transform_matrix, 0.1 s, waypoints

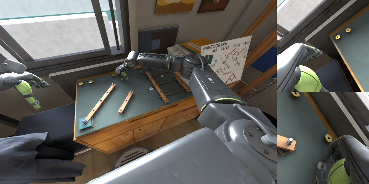R 610 -101 26, 0 0 -100, 87 50 0, 9, tips 17 27 107, 19 58 108, 6 44 68, -10 40 60, -21 40 54. L 440 251 206, 0 0 -100, -100 0 0, 96, tips 15 12 123, 21 -106 124, 4 -106 125, -13 -107 122, -28 -104 102. Base. Head -21 51. Camera 94 -27 500, 58 -23 -78, -36 -93 0
right matrix: -0.495 0.869 0.002 0.610 0.869 0.495 0.003 -0.101 0.001 0.003 -1.000 0.026; gripper: 0.009; thumb: 0.017 0.027 0.107; index: 0.019 0.058 0.108; middle: 0.006 0.044 0.068; ring: -0.010 0.040 0.060; little: -0.021 0.040 0.054
left matrix: -0.002 -1.000 -0.002 0.440 -1.000 0.002 -0.002 0.251 0.002 0.002 -1.000 0.206; gripper: 0.096; thumb: 0.015 0.012 0.123; index: 0.021 -0.106 0.124; middle: 0.004 -0.106 0.125; ring: -0.013 -0.107 0.122; little: -0.028 -0.104 0.102
base: 0.000 0.000 0.000
head: -0.372 0.890

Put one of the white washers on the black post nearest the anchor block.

right matrix: -0.496 0.868 0.003 0.598 0.868 0.496 0.003 -0.085 0.001 0.004 -1.000 0.037; gripper: 0.000; thumb: 0.017 0.029 0.105; index: 0.019 0.053 0.106; middle: 0.006 0.044 0.067
left matrix: -0.001 -1.000 -0.001 0.440 -1.000 0.001 -0.002 0.252 0.002 0.001 -1.000 0.206
head: -0.370 0.891
